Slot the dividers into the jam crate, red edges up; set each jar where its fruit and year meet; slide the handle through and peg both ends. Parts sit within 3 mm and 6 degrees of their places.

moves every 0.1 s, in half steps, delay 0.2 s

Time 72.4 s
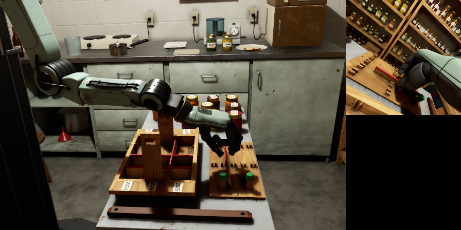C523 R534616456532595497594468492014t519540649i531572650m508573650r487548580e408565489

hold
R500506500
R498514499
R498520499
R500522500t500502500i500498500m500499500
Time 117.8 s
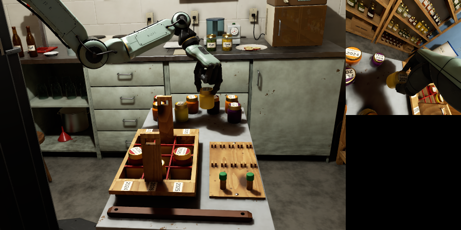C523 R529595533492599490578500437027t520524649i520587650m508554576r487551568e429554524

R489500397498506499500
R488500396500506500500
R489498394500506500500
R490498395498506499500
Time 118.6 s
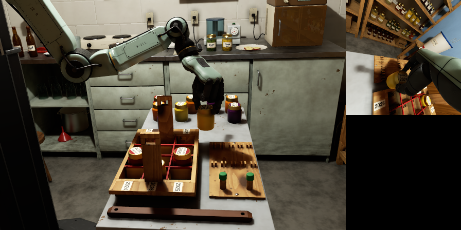C523 R524595486490599490572500431027t520524649i520587650m508554576r487551568e422560506

R490496395500504500500
R489498394500506500500
R488498396498506499500
R484498398498506499500
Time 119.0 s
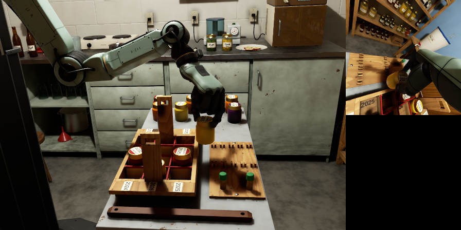C523 R521595459490599491569501428027t520524649i520587650m508554576r487551568e420561496

R472498403498506499500
R459500415498506499500
R445500446498506499500
R434502478499506502500
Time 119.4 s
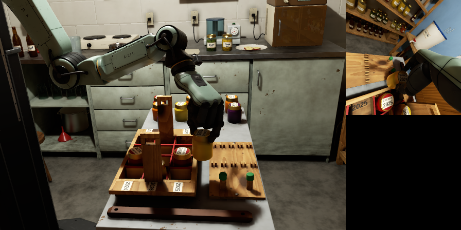C523 R515595438490599492566500425027t520524649i520587650m508554576r487551568e419561489

R440514497499504502500i502482496
R455526503
R475526505498502499500
R492520502
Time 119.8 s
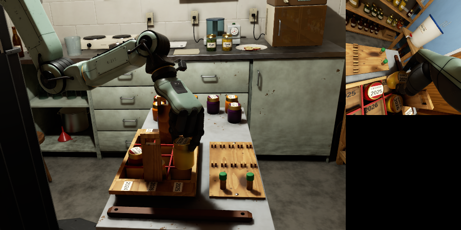C523 R503598435489599492564500423027t519524649i519587650m508554576r487551568e411564490

hold
R500502500
R500498500
hold
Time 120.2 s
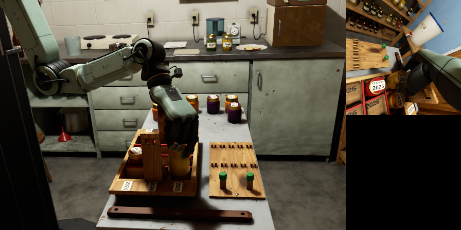C523 R501602435490599491563500422027t520524649i519587650m508554576r487551568e406565491

hold
R502506501501500503500
R502516501
R502526501
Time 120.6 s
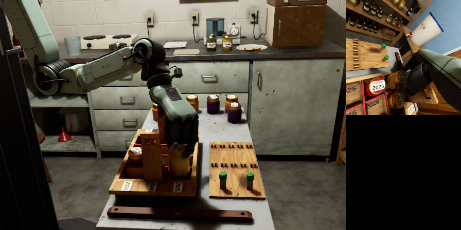C523 R501602435489599491563500422027t519524649i519587650m508554576r487551568e406565491

R499536502
R498536499
R498534499t501514498i502487498
R500524500t500505499i500496499
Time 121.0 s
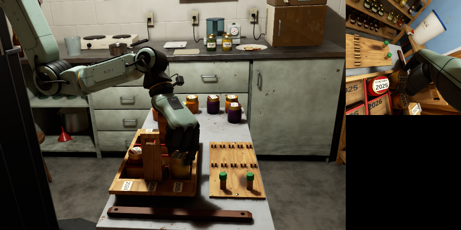C523 R501609436488599492563501422027t520524649i519587650m508554576r487551568e406565491

R499514502t500499500i500501500
R499506502
R500500500t500499500
Rt500499500i500501500
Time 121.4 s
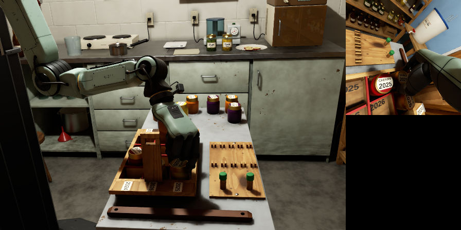C523 R501614436488599491563501422029t520523649i519589650m508554576r487551568e405566492

Rt500497500i500502500
Rt500495500i500505500m500499504r500499503
Rt500496500m500499507r500498507
Rt500498500m500500507r500497508
Rm500500507r500498507
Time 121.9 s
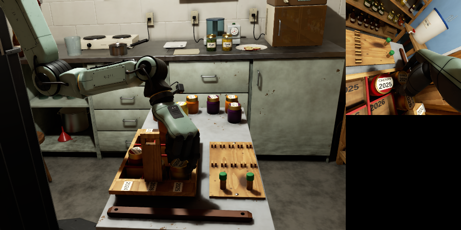C523 R501613436489599491563501422036t519518649i519593650m508553579r487550571e405566492

R500498500m500500507r500499505
R501488503
R502476508500498500500t500499500i500501500m500500503r500500502
R512464529500494500500
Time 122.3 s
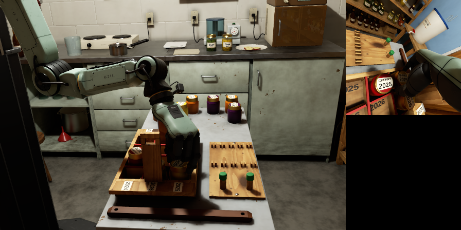C523 R501613436489599491563501422036t519518649i519594650m508553587r487548578e405566492

R521458550500492500500
R530468571500490500500
R536480585502486501500
R539490591502484501500
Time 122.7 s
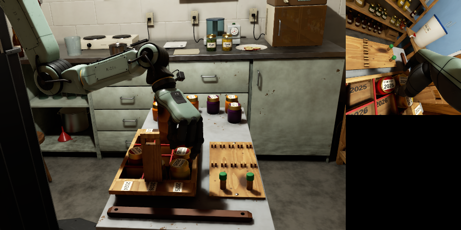C523 R506605446490599490568500426038t519517649i519595650m508553589r487548579e407565494

R539496593500484500500
R536500594500486500500
R531500594503486499500
R525500597503484499500
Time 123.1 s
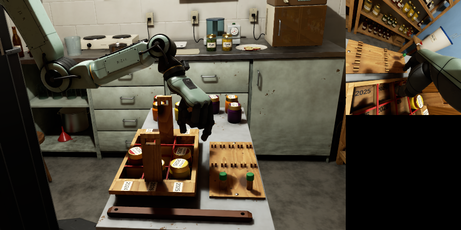C523 R514603467490599489576500435038t519517649i519595650m508553589r487548579e410565499

R518500598502484501500
R509500598502484501500
R501500600501484498500
R490500599501484498500
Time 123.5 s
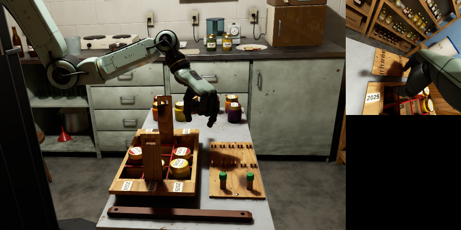C523 R518603486491599488582501443038t519517649i519595650m508553589r487548580e412564503

R484498598502484501500
R480498596502484501500
R476500596502486501500
R474500595502486501500
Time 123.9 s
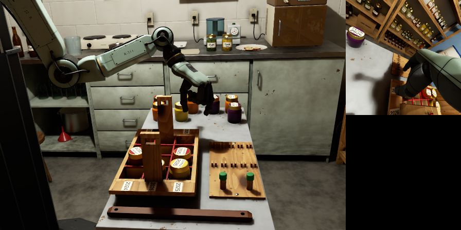C523 R515603511493599487589500455038t519517649i519595650m508553589r487548580e409565509

R475500598502484501500
R475500598502484501500
R476500596502486501500
R479502591502486501500
